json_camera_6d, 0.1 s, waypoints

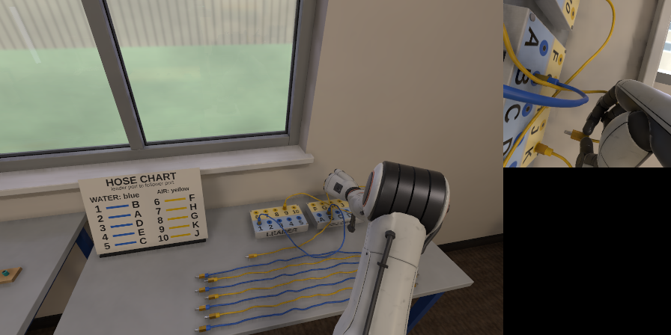R 413 88 1032, 58 -1 82, -76 -39 53, 0, tips 23 52 156, 27 78 159, 9 65 88, -14 62 78, -32 60 71. Base. Camera 775, 0 -83 -56
{"arm": {"position": [0.413, 0.088, 1.032], "rotation": [-0.308, 0.923, 0.232, -0.757, -0.386, 0.528], "gripper": 0.000, "thumb": [0.023, 0.052, 0.156], "index": [0.027, 0.078, 0.159], "middle": [0.009, 0.065, 0.088], "ring": [-0.014, 0.062, 0.078], "little": [-0.032, 0.060, 0.071]}, "base": [0.000, 0.000, 0.000]}

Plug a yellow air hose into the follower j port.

{"arm": {"position": [0.415, 0.077, 1.024], "rotation": [-0.315, 0.921, 0.231, -0.755, -0.390, 0.526], "gripper": 0.000, "thumb": [0.026, 0.066, 0.149], "index": [0.029, 0.064, 0.151], "middle": [0.009, 0.065, 0.087], "ring": [-0.015, 0.062, 0.078], "little": [-0.032, 0.060, 0.071]}, "base": [0.000, 0.001, 0.000]}
